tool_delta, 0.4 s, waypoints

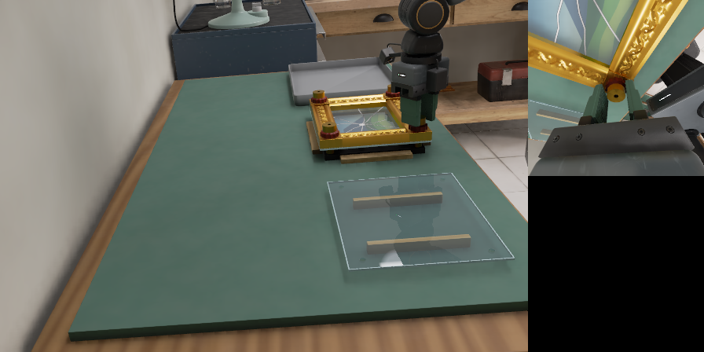R 259 360 997, -1 100 0, 82 1 58, 31. Base. Camera 448, -3 42 91, 100 8 0

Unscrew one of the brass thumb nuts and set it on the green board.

R500500500500499610500 B500500500
